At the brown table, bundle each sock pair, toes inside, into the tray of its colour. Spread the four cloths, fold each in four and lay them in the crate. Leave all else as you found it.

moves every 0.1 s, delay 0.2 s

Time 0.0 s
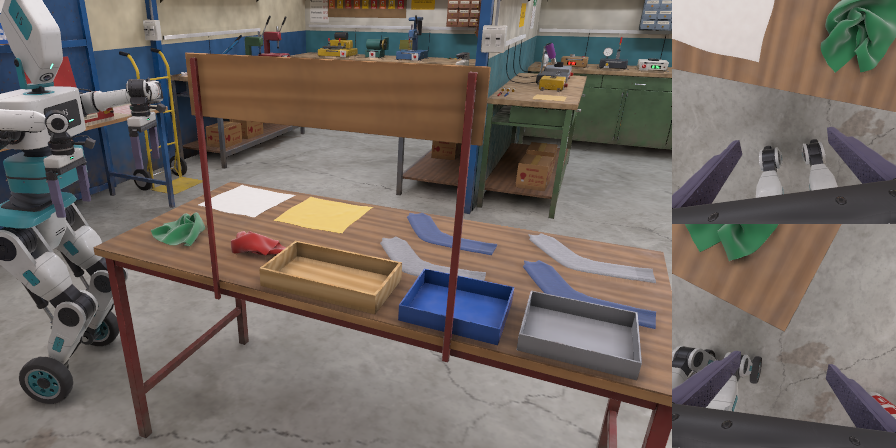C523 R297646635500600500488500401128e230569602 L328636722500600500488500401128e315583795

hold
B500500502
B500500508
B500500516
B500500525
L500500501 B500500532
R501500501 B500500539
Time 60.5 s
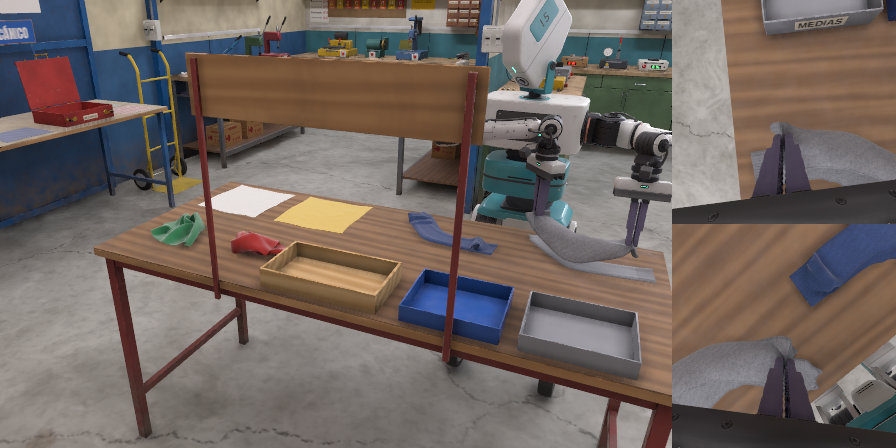C523 R654650625501600500478500598004e587593660 L695650569494599485408500540004e767596609

R504512503 L505511504
R505513504 L505513504
R506513505 L506512504
R507512505 L507512505
R507512506 L507512506
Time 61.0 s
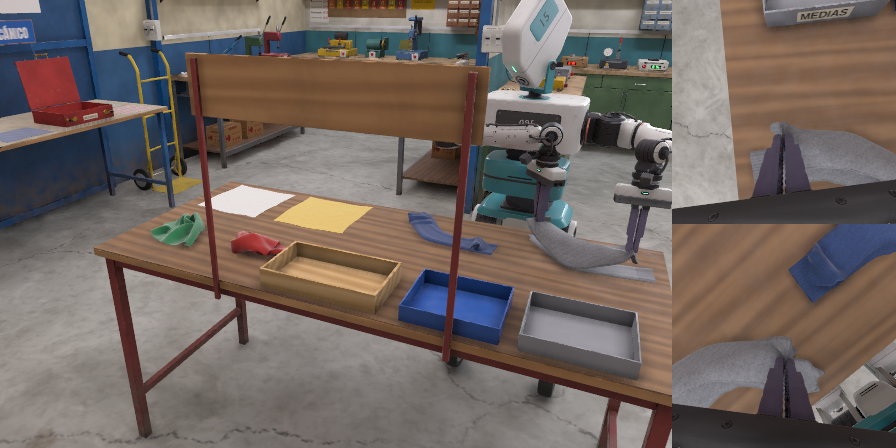C523 R656656627501600500478500598004e588595659 L697656570493598484408500540004e770597611

R508512506 L507512506
R508512506 L508512506
R508511506 L508511506
R508511506 L508511507
R508511507 L508511507
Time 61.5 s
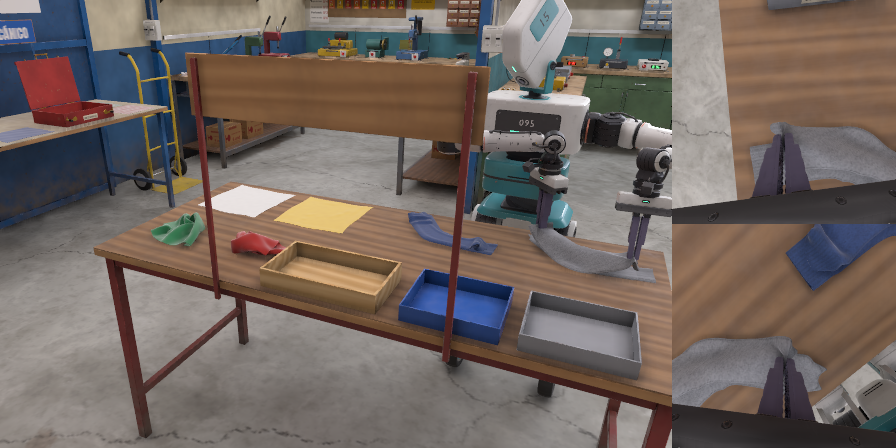C523 R660663630501600500478500598004e590599659 L702662573493598484408500540004e775598615

R508511507 L508511506
R509511506 L508511506
R509511506 L509511506
R508511507 L509511507
R507511506 L508512506
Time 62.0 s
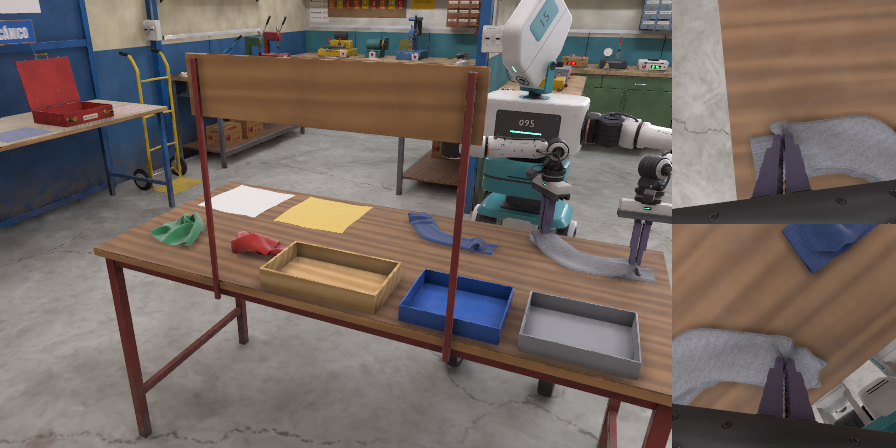C523 R664669633501600500478500598004e593603658 L706668577493598484408500540004e779598619

R508511506 L507511505
R507511505 L507510506
R506509504 L506509505
R504506503 L504507503
R503505503 L503505502
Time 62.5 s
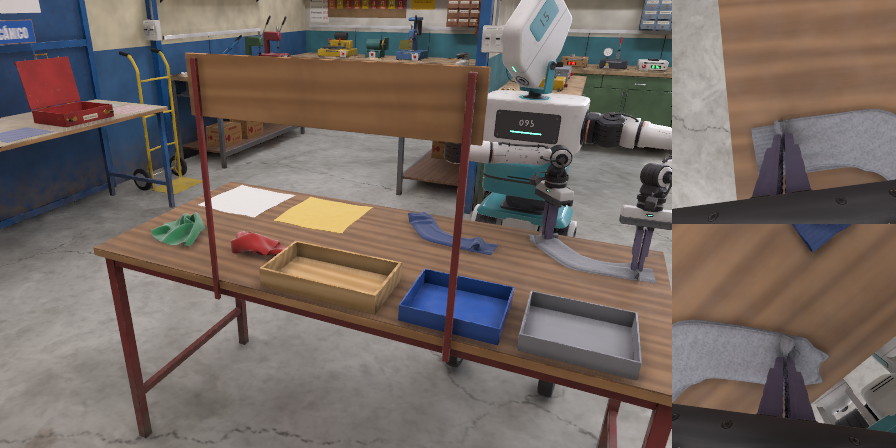C523 R669675637501600500478500598004e596606657 L710675580493598484408500540004e782597623

hold
hold
hold
L500501500
R500502500 L500502500
R500504500500500501506 L500504500500500500506
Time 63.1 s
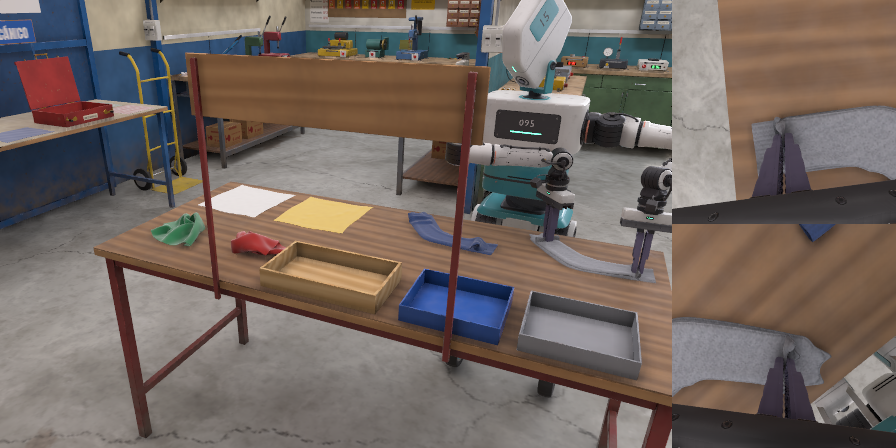C523 R670677638501600500478500598004e597607657 L712677581493598484408500540004e783597624

R500503501 L502503499
R499502503500500500514 L504502498500500500514
R499502505 L505502498
R499501505500500500508e498497500 L504501498500500500508
R499501505 L504501498
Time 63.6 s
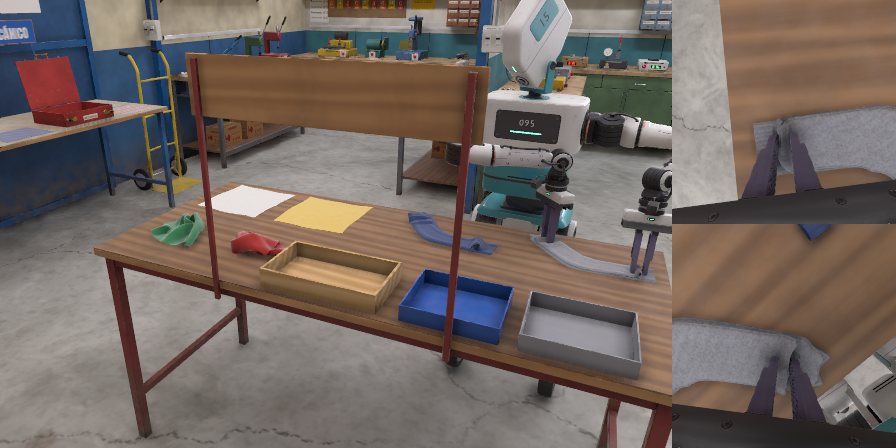C523 R670678638500600500479500598018e597608657 L713678581493598484409500540018e783597625

R499500504500500500508 L504502498500500500508
R498500504 L505501498
R499501504500500500508 L504501498500499500508
R499501504 L504501498
R499500504501500500508 L504501499500500500508
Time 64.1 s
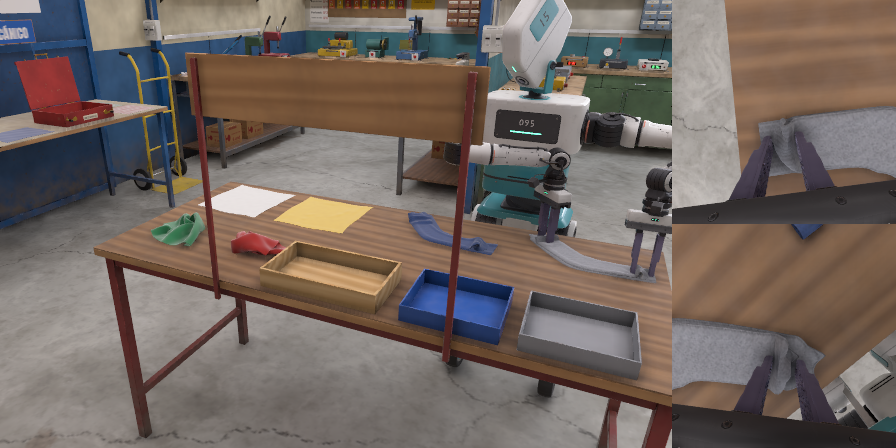C523 R669678641500600499479501598042e596607658 L715678579492598484408500540042e784596626

R499500504 L505501498
R499501504 L504501498
hold
R500500501
hold
